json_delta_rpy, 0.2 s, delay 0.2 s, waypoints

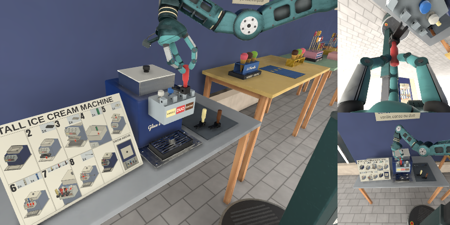R 195 482 1119, -21 -42 -89, 53 -81 26, 17, tips 0 -15 152, 16 9 152, -16 9 151. Base. Camera -443 732 1312, 84 -27 -47, -27 -96 5

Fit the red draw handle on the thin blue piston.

{"arm": {"position": {"x": 22.5, "y": -10.5, "z": -7.3}, "rotation": {"roll": -0.3, "pitch": 0.2, "yaw": 0.1}, "grip": 0.02, "thumb": {"thumb_x": 1.0, "thumb_y": 14.7, "thumb_z": -8.0}, "index": {"index_x": -18.1, "index_y": -15.0, "index_z": -12.0}, "middle": {"middle_x": 14.9, "middle_y": -5.9, "middle_z": -7.7}}}
